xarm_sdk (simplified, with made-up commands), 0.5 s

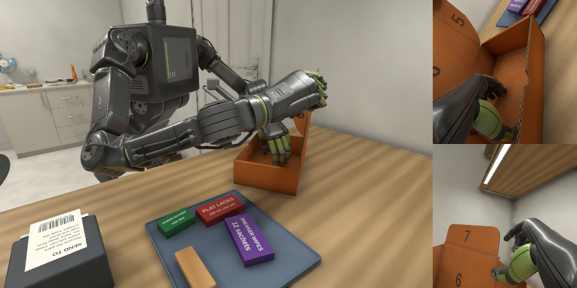R 565 -209 243, 34 85 -41, 61 13 78, 37, tips 15 11 124, 15 83 125, 6 44 74, -10 41 66, -21 39 59. L 457 -45 21, 10 10 -99, -64 77 1, 70, tips 15 -4 125, 21 -89 125, 4 -89 125, -12 -90 121, -27 -91 109. Base. Camera 610 -737 349, -42 83 -38, 90 44 -3
right.set_servo_cartesian([565.4, -209.2, 243.1, 117.7, -28.3, 144.3])
right.set_gripper_position(329)
right.move_thumb(15.2, 11.1, 124.4)
right.move_index(15.3, 82.7, 125.4)
right.move_middle(5.9, 43.7, 74.2)
right.move_ring(-9.7, 40.6, 66.1)
right.move_little(-21.4, 39.5, 59.2)
left.set_servo_cartesian([457.1, -45.4, 21.5, 179.3, 7.9, -140.4])
left.set_gripper_position(617)
left.move_thumb(15.1, -4.4, 124.6)
left.move_index(21.0, -89.0, 125.2)
left.move_middle(4.2, -89.2, 125.1)
left.move_ring(-12.5, -90.3, 121.4)
left.move_little(-27.0, -90.6, 108.7)
base.move(0.0, 0.0, 0.0)

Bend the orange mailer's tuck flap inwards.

right.set_servo_cartesian([565.0, -209.1, 243.3, 117.7, -28.2, 144.4])
right.set_gripper_position(327)
right.move_thumb(15.2, 11.6, 124.7)
right.move_index(15.4, 82.9, 125.0)
right.move_middle(6.0, 43.7, 74.3)
right.move_ring(-9.7, 40.6, 66.2)
right.move_little(-21.2, 39.5, 59.2)
left.set_servo_cartesian([456.6, -44.9, 8.2, 179.3, 7.9, -140.4])
left.set_gripper_position(621)
left.move_thumb(15.2, -4.1, 124.6)
left.move_index(20.9, -89.1, 125.1)
left.move_middle(4.2, -88.6, 125.1)
left.move_ring(-12.5, -90.2, 121.3)
left.move_little(-27.4, -92.1, 108.1)
base.move(0.0, 0.1, 0.0)
